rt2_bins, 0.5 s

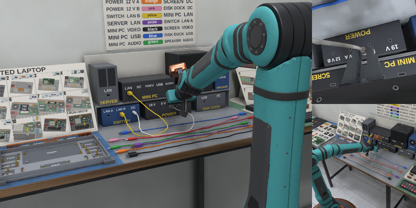R 724 -127 81, 82 -11 -56, 13 99 0, 11. Camera -426 499 415, 88 -42 -24, -44 -90 -4

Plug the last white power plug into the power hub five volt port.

0 166 126 111 127 128 139 254
